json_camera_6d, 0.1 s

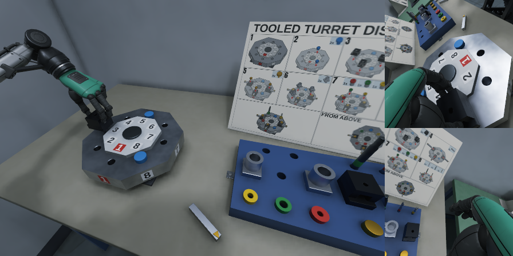R 475 -14 99, 4 76 65, 67 -50 55, 96, tips 15 -12 123, 21 106 124, 4 106 125, -13 107 122, -28 104 102. L -300 -39 511, 4 75 66, -95 -17 26, 46, tips 15 -16 124, 25 -76 125, 7 -77 125, -10 -42 56, -22 -41 51. Base. Head 17 32. Camera 382, -5 -76 -65
{"right": {"position": [0.475, -0.014, 0.099], "rotation": [-0.740, -0.414, 0.530, 0.671, -0.500, 0.547], "gripper": 0.096, "thumb": [0.015, -0.012, 0.123], "index": [0.021, 0.106, 0.124], "middle": [0.004, 0.106, 0.125], "ring": [-0.013, 0.107, 0.122], "little": [-0.028, 0.104, 0.102]}, "left": {"position": [-0.300, -0.039, 0.511], "rotation": [-0.309, 0.633, -0.709, -0.950, -0.173, 0.260], "gripper": 0.046, "thumb": [0.015, -0.016, 0.124], "index": [0.025, -0.076, 0.125], "middle": [0.007, -0.077, 0.125], "ring": [-0.010, -0.042, 0.056], "little": [-0.022, -0.041, 0.051]}, "base": [0.000, 0.000, 0.000], "head": [0.300, 0.555]}

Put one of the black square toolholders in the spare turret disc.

{"right": {"position": [0.476, -0.013, 0.098], "rotation": [-0.741, -0.413, 0.530, 0.671, -0.501, 0.547], "gripper": 0.096, "thumb": [0.015, -0.012, 0.123], "index": [0.021, 0.106, 0.124], "middle": [0.004, 0.106, 0.125], "ring": [-0.013, 0.107, 0.122], "little": [-0.028, 0.104, 0.102]}, "left": {"position": [-0.300, -0.036, 0.512], "rotation": [-0.309, 0.634, -0.709, -0.950, -0.174, 0.259], "gripper": 0.031, "thumb": [0.019, -0.053, 0.113], "index": [0.022, -0.058, 0.121], "middle": [0.006, -0.059, 0.120], "ring": [-0.010, -0.042, 0.056], "little": [-0.021, -0.041, 0.052]}, "base": [0.000, 0.000, 0.000], "head": [0.299, 0.555]}
